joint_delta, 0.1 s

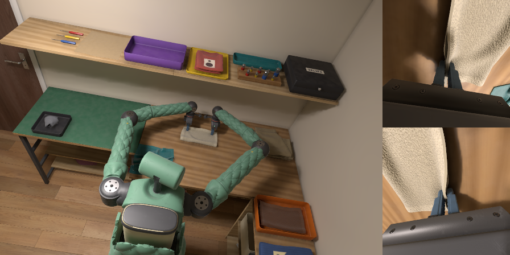R joints 105 44 -116 85 111 -87 -54, 840 -333 19, -25 1 -97, 97 0 -25, 8. L joints 92 9 -96 70 106 -92 -30, 843 -128 19, -25 0 -97, -97 1 25, 9. Torso joints 478. Base. Camera -565 -65 1547, 68 -4 -73, 9 -99 15

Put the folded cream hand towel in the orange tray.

R503504499509494503505497 L506502495507503504504497 T496 B500500500
